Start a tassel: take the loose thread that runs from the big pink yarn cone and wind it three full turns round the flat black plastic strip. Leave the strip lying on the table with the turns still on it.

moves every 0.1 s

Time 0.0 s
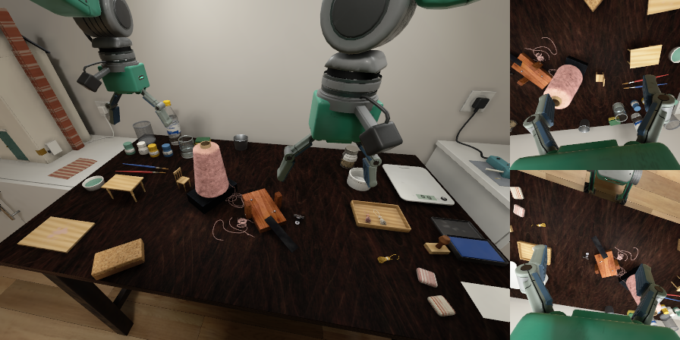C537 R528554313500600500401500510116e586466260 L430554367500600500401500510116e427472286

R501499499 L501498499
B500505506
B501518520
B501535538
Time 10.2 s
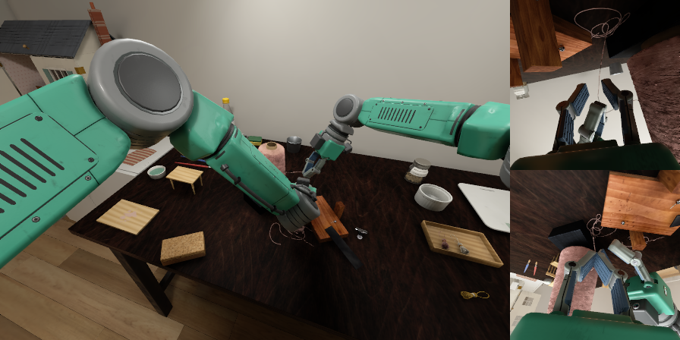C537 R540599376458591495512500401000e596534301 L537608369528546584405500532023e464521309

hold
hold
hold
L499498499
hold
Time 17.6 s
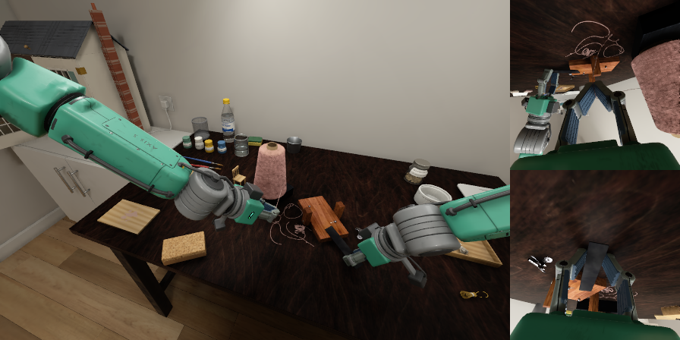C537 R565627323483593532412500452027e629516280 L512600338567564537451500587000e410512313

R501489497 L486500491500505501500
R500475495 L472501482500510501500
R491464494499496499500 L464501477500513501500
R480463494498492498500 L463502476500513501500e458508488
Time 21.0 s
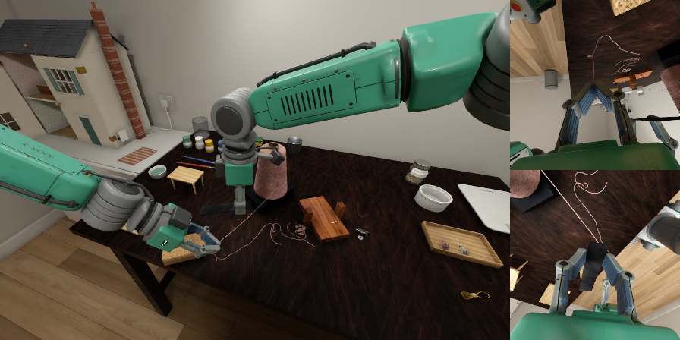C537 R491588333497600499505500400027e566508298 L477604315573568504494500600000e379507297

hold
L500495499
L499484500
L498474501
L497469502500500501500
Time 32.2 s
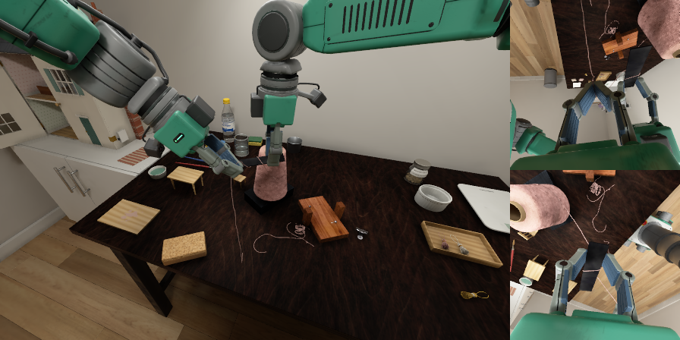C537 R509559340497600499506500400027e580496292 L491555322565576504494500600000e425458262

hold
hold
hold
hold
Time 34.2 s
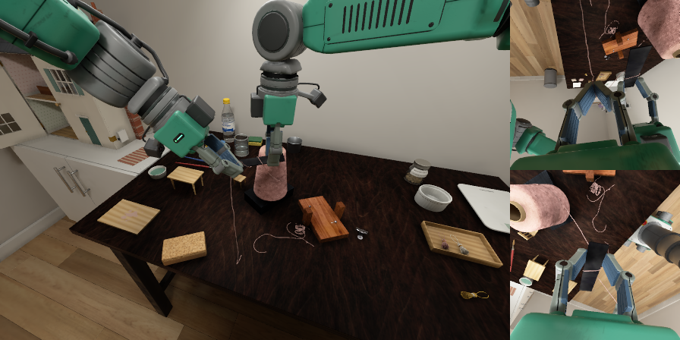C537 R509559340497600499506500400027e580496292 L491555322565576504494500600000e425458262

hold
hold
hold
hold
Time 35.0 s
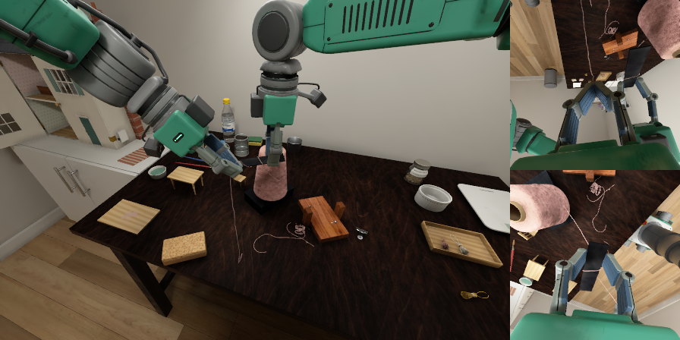C537 R509559340497600499506500400027e580496292 L490554323565576504494500600000e425458262

L475486523500500504500
L477488525500500504500
L481490528500500503500e503506515
L485493531500500502500e501509522
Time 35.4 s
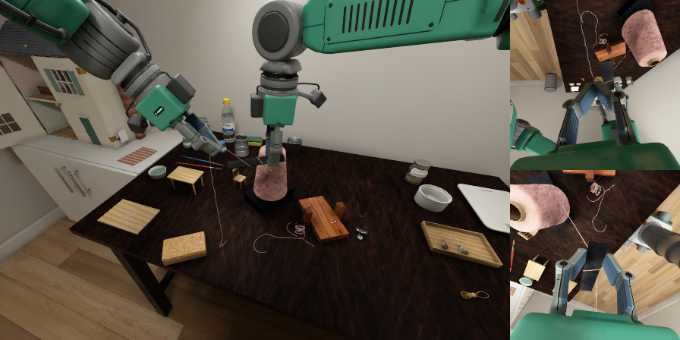C537 R509559340497600500506500400027e580496292 L480549334561579504494500600000e427459264

L491498534e500513527
R501499499 L497503534500500499500
L505507533500500497500
L510509532501500496500
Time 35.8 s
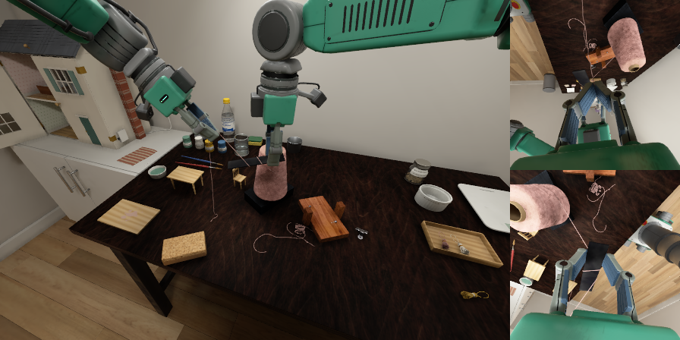C537 R509559340497600500506500400027e580496292 L478550348562578503495500600000e427464275

L516513527501500495500
L521515523501499495500
L522519519501499494500e499523531
L520523515501499493500e493525531
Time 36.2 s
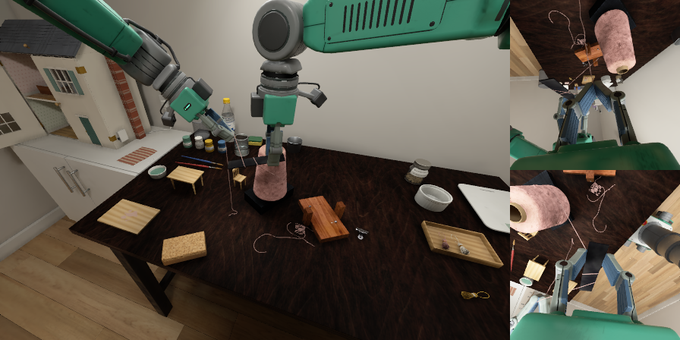C537 R509559340497600500506500400027e580496292 L485558359568574503495500600000e428472287

L512528508501500490500
L503530500501500489500
L495529489501499488500
L490525480501499489500
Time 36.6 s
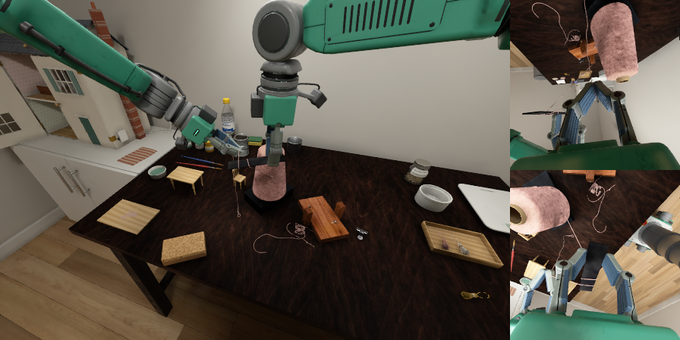C537 R509560340497600499506500400027e580496291 L488570359578563504494500600000e418482296

L490519472501500491500e458518507
L493513467501500493500
L497507464
L500503462
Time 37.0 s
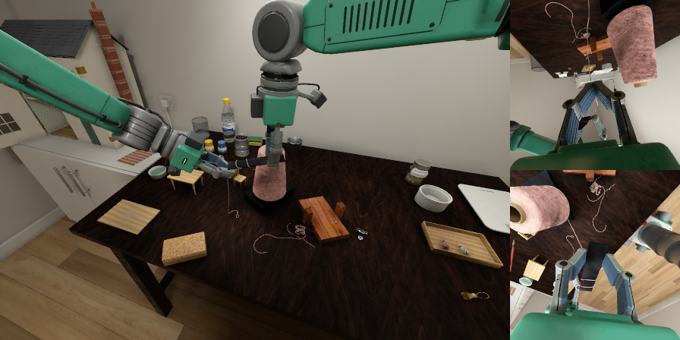C537 R509560340497600499506500400027e581496292 L485577347584554505494500600000e403487296

L504498462
L507495463500500503500e492492489
L511490466499500505500e502486487
L515485468499501506500e513479484
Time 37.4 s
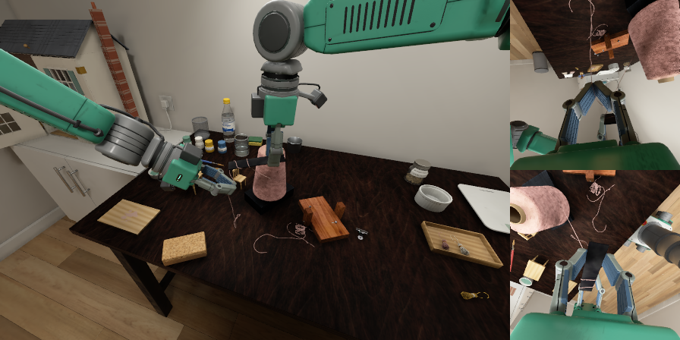C537 R509560340497600499506500400027e581496292 L487576333582557506493500600000e398483291

L518480473499501507500e526471480
L518476479500500508500
L512470487500500510500
L503466493499501512500
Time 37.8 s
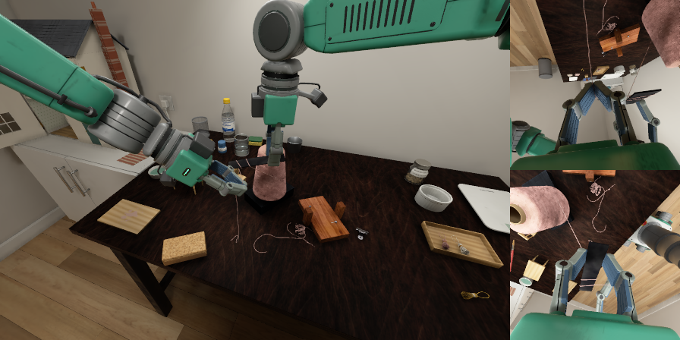C537 R509559340497600499506499400027e581496292 L493567324575566505494500600000e411469279

L494465501499500512500
L487468506499500510500e535480466
L480474512499500507500e518490480
L475479516500500505500e508496491
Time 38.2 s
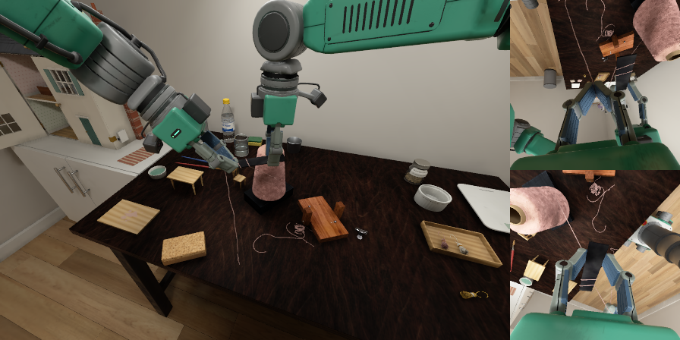C537 R509559340497600500506500400027e580496292 L487554327564576504494500600000e426459264

L475484521500500504500e504501502
L478487525500501503500
L485493530
L491498533500500501500
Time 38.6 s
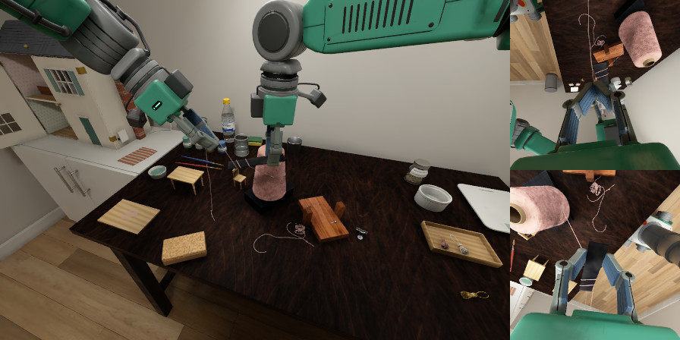C537 R509559340497600500506500400027e580496292 L479549335561579503495500600000e427460266

L497503535500500500500e502515531
L504506534500500498500
L510510531501499496500
L516514527501499495500
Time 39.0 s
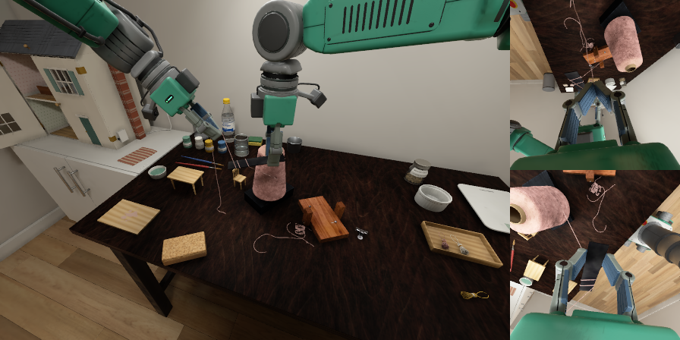C537 R509560340497600499506500400027e580496292 L479552351563578503495501600000e428466278

L521516523501500494500
L522519520501500494500
L519523514501499493500e493525530
L514528508501499491500
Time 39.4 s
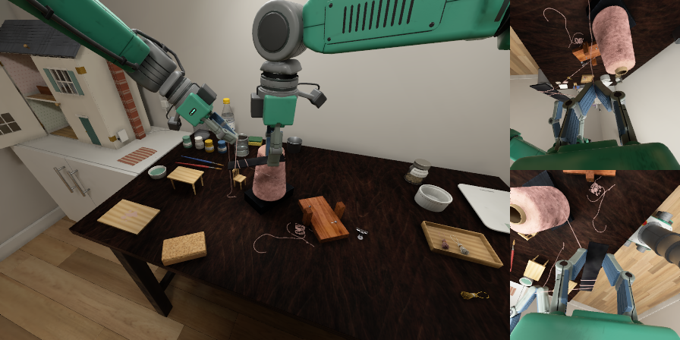C537 R509560340497600499506500400027e580496292 L487560360569572503495500600000e428475289

L504530499501499489500
L495530490501500487500
L490524479501500488500
L490519472501500491500e457518507
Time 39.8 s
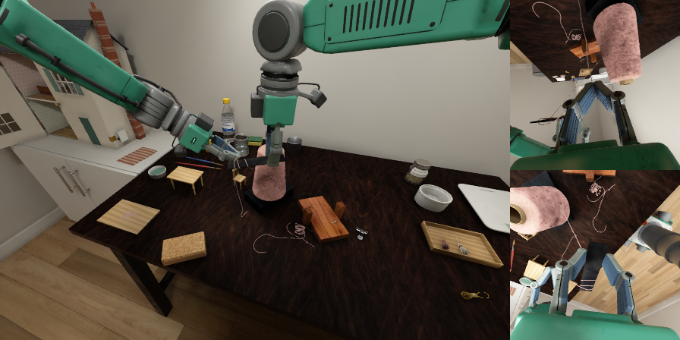C537 R509560340497600499506500400027e580496291 L486573357580559504494500600000e414484297

L493513466501500494500e464512500
L496508464e472506496
L501503463500500499500e481499493
L504498462500500501500e487495491
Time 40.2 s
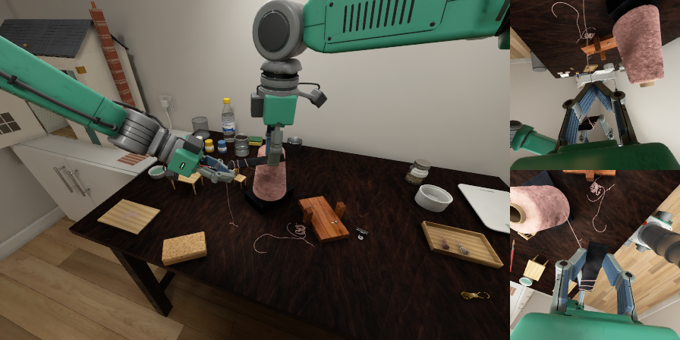C537 R509559340497600499506500400027e581496292 L485577344584555505494500600000e401486295

L507494463500500502500
L510490465500500504500
L515485469499501506500
L519481473499501507500
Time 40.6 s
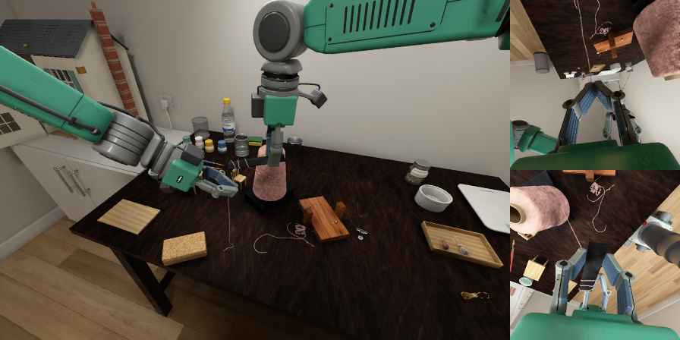C537 R509560340497600499506500400027e581496292 L488574330581559505494500600000e401480289

L518475479499500509500
L514473484499500510500
L508481490500500507500
hold
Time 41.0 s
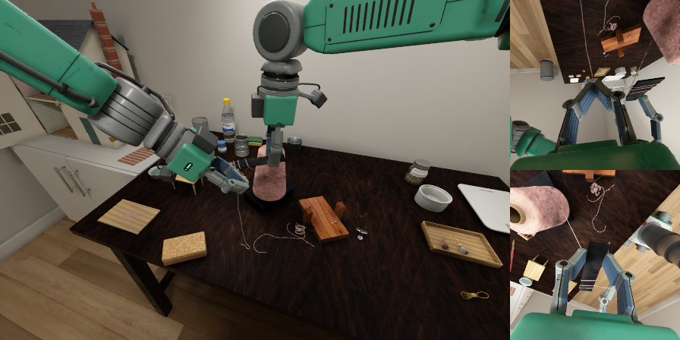C537 R509559340497600499506500400027e580496292 L494565323573568505494500600000e415466277

L500499500
hold
hold
hold
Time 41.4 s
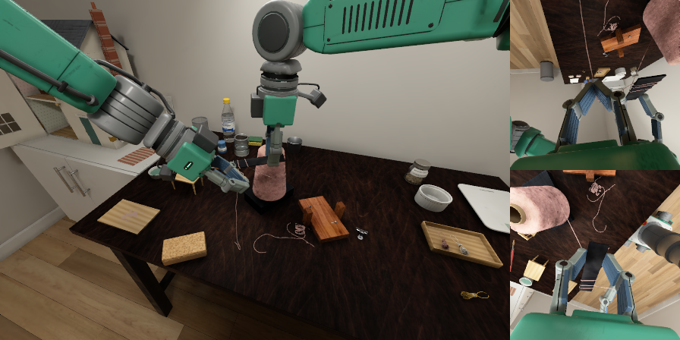C537 R509560340497600499506500400027e580496292 L494565323573568505494500600000e415466277

hold
hold
hold
hold
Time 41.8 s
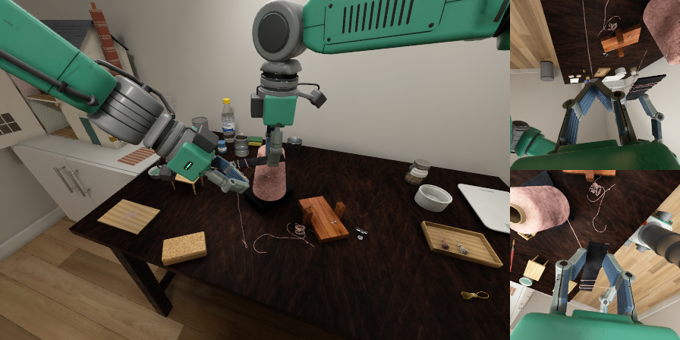C537 R509560340497600499506500400027e580496292 L494565323573568504494500600000e415466277

hold
hold
hold
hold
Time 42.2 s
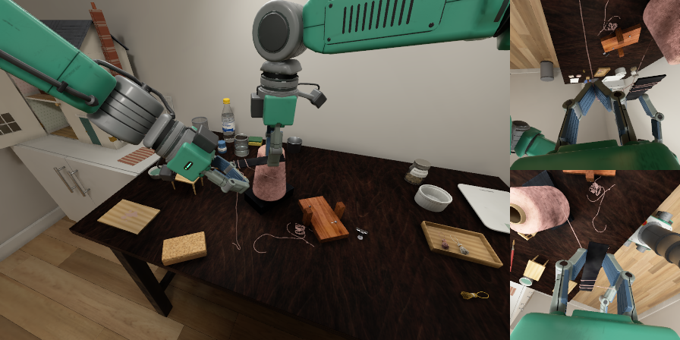C537 R509560340497600499506500400027e580496292 L494565323573568504494500600000e415466277

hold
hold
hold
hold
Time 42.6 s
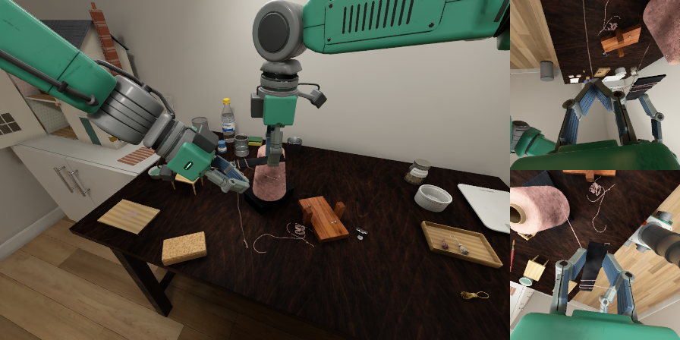C537 R509560340497600499506500400027e580496292 L494565323573568504494500600000e415466277

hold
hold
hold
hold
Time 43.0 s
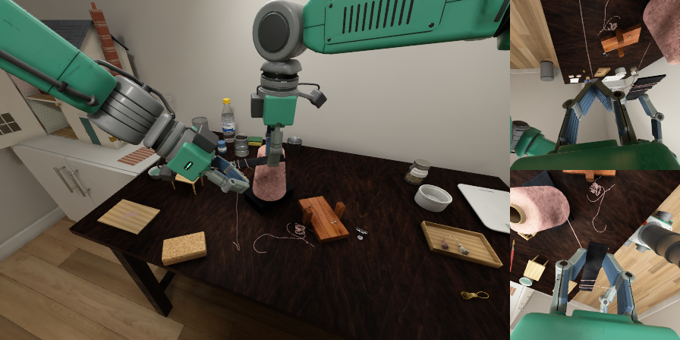C537 R509560340497600499506500400027e580496292 L494565323573568504494500600000e415466277

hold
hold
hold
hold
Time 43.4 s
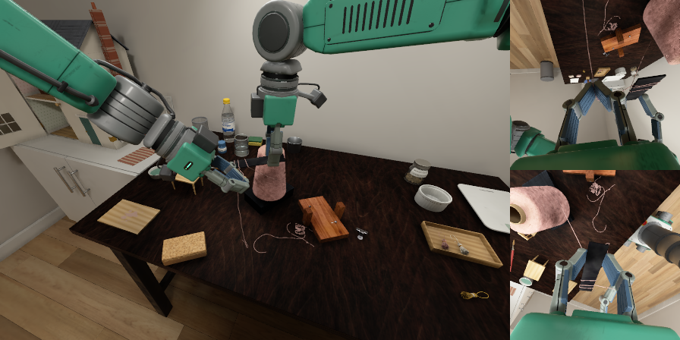C537 R509560340497600499506500400027e580496292 L494565323573568504494500600000e415466277

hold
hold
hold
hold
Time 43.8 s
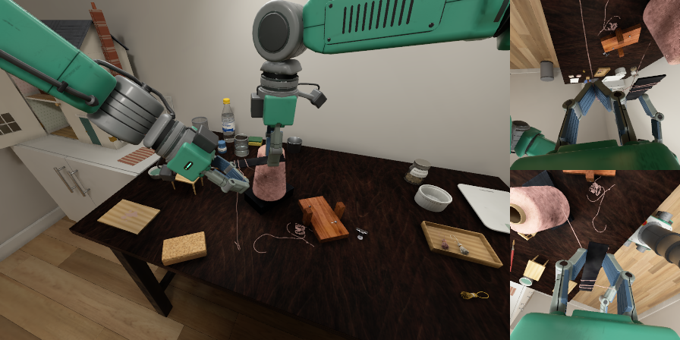C537 R509560340497600499506500400027e580496292 L494565323573568504494500600000e415466277

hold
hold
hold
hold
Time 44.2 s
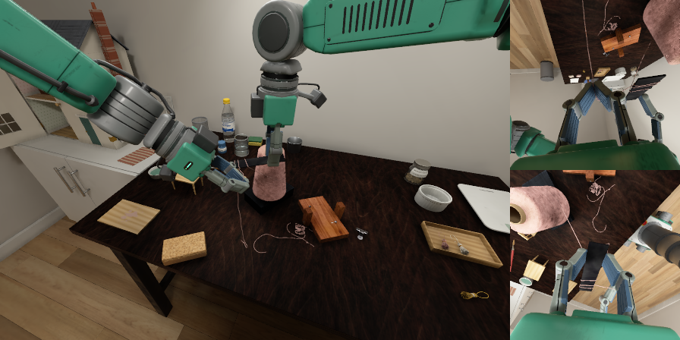C537 R509560340497600499506500400027e580496292 L494565323573568504494500600000e415466277

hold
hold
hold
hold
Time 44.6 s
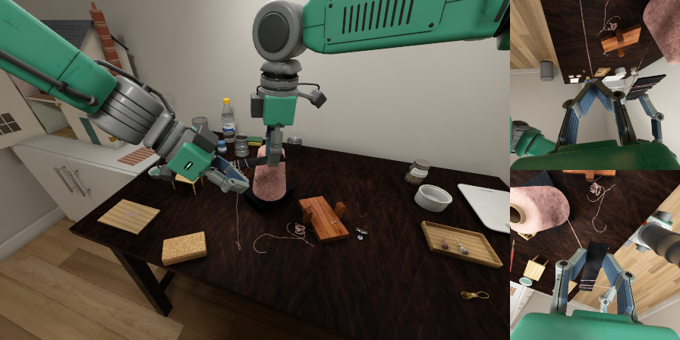C537 R509560340497600499506500400027e580496292 L494565323573568504494500600000e415466277

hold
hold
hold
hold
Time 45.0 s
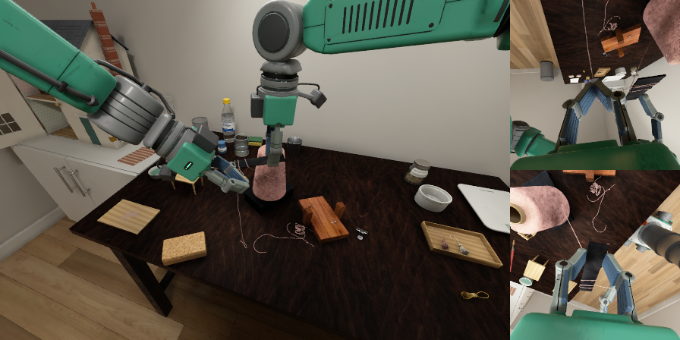C537 R509560340497600499506500400027e580496292 L494565323573568504494500600000e415466277

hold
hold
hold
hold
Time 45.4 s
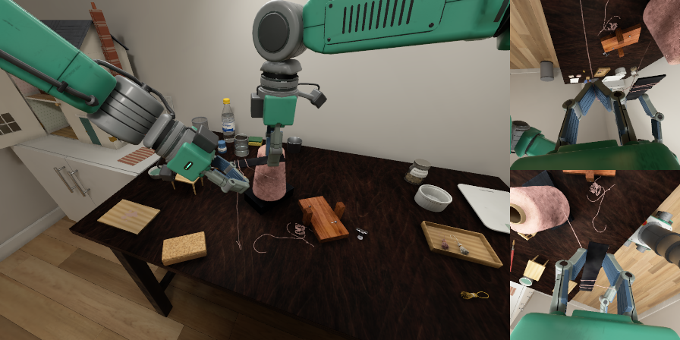C537 R509560340497600499506500400027e580496292 L494565323573568504494500600000e415466277

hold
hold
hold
R494517496500505501500 L492513498500505501500e497510513
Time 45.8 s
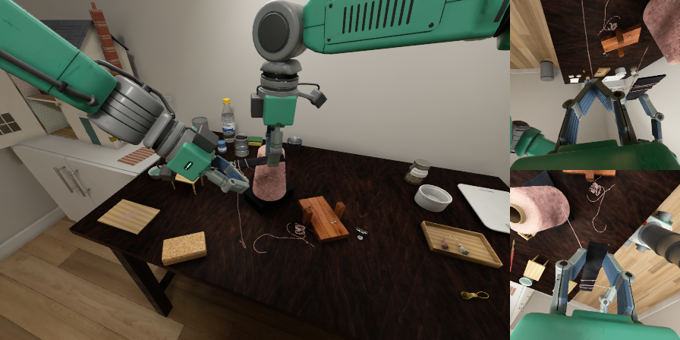C537 R509560340497600499506500400027e580496292 L494565323573568504494500600000e415466277

R488536494501511502500 L484527499500511502500e495517524
R484547494500513502500 L478536500500513502500
R484545495500513502500 L478536502500513502500
R485545494500513502500e489519510 L480536501500513503500
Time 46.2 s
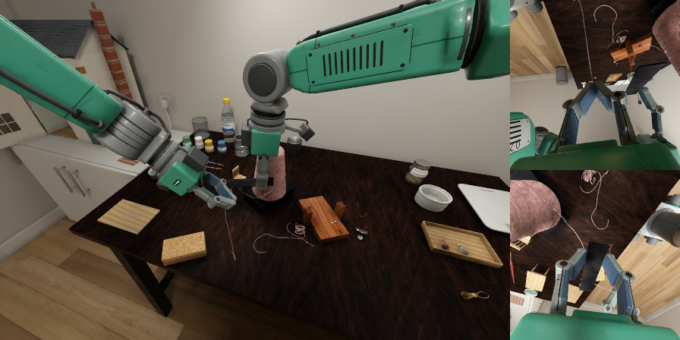C537 R503577338495600500490499401027e576501295 L486578323571570492511500599000e413474286

R487544496501513503500e490521510 L483535503501513503500
R490543500501513503500e490522510 L486534506501513503500
R493541504501512503500 L489533509501512503500
R495540508501511503500 L492531513501511503500
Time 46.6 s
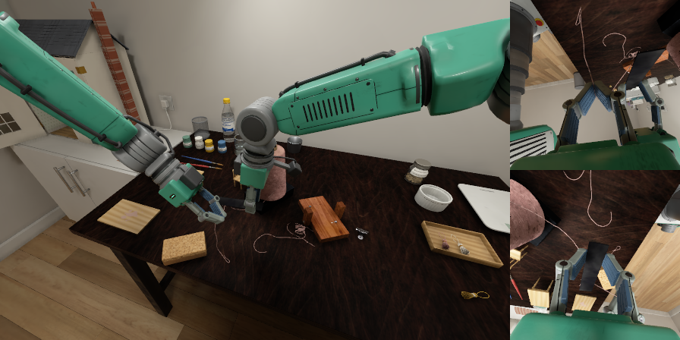C537 R498595338491600502472500404027e572509299 L479593326566572480529500596000e416483297

R498540510502511503500 L495531515501511503500
R498539512502512503500 L496531516501511503500e527528523
R499538512502512502500 L497530516501511503500
R499536511501510502500e491529508 L498527516502510503500e526529519
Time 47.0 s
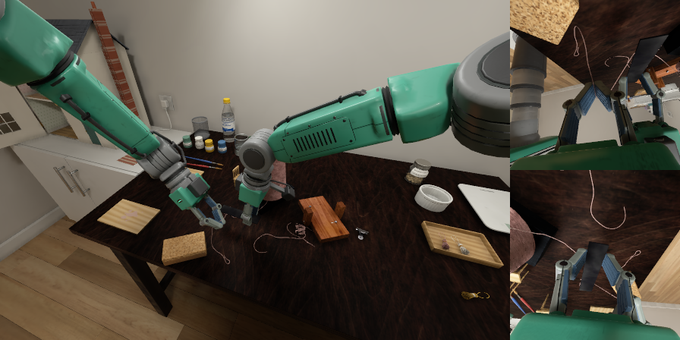C537 R497612343489599505456500410027e567518302 L477607333559575471544501590000e426494306

R499533509501509502500 L498524514502509502500e524526515
R500527506 L499516508501506501500e517519510
R500520502501502501500 L500507502
R500512499 L500501499
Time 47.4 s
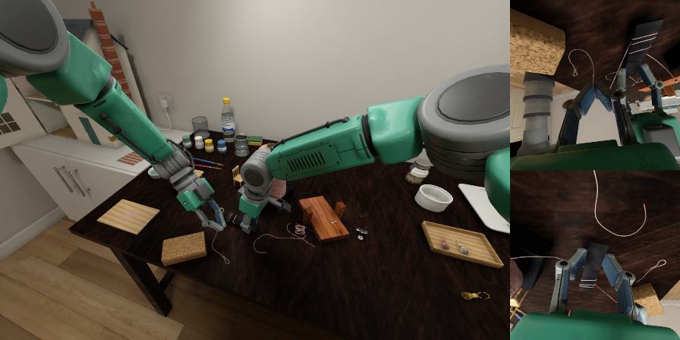C537 R496625346487599507449499414027e565527303 L476614337555576466552500585000e432502310

R501507498
hold
R501500499
hold
hold
